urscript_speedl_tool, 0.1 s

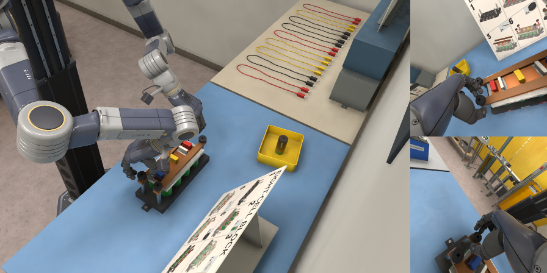R -138 775 567, 0 100 0, -99 0 12, 31, tips 15 24 124, 24 70 126, 6 70 125, -10 41 66, -21 39 60. L -16 776 751, 0 100 1, -93 0 36, 31, tips 15 -24 124, 24 -70 126, 6 -70 125, -10 -40 66, -22 -39 60. Base. Camera 889, 4 73 68, 100 -5 0

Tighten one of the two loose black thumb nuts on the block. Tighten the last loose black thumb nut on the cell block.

speedl(in_tool([0.000, 0.000, 0.000, 0.00, 0.00, 0.00]), a=5) # right
rq_move(192) # right
set_thumb([-0.002, 0.050, 0.000]) # right
set_index([0.000, -0.055, 0.000]) # right
set_middle([0.000, -0.040, 0.000]) # right
set_ring([0.000, 0.000, 0.000]) # right
set_little([0.000, 0.000, 0.000]) # right
speedl(in_tool([-0.001, 0.001, -0.016, 0.00, 0.00, 0.00]), a=5) # left
rq_move(190) # left
set_thumb([-0.001, -0.041, 0.010]) # left
set_index([0.000, 0.040, 0.000]) # left
set_middle([0.000, 0.040, 0.000]) # left
set_ring([0.000, 0.000, 0.000]) # left
set_little([0.000, 0.000, 0.000]) # left
set_base([0.000, 0.000, 0.00])
